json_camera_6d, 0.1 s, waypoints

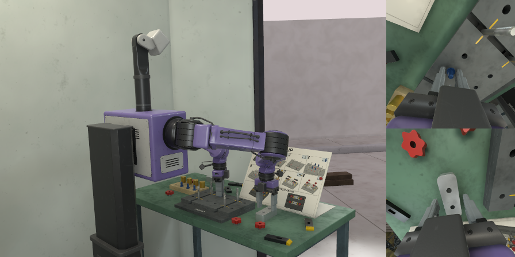R 322 341 1592, 3 99 13, -73 -7 68, 60. L 133 318 1798, 3 99 14, -34 14 -93, 28. Base. Camera 613, -4 -99 -13
{"right": {"position": [0.322, 0.341, 1.592], "rotation": [-0.681, 0.121, -0.723, -0.732, -0.067, 0.678], "gripper": 0.060}, "left": {"position": [0.133, 0.318, 1.798], "rotation": [0.938, 0.014, -0.346, -0.344, 0.139, -0.928], "gripper": 0.028}, "base": [0.000, 0.000, 0.000]}

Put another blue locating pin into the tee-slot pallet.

{"right": {"position": [0.322, 0.341, 1.592], "rotation": [-0.682, 0.123, -0.721, -0.731, -0.066, 0.680], "gripper": 0.060}, "left": {"position": [0.133, 0.313, 1.797], "rotation": [0.941, 0.014, -0.339, -0.337, 0.136, -0.932], "gripper": 0.028}, "base": [0.000, 0.000, -0.001]}
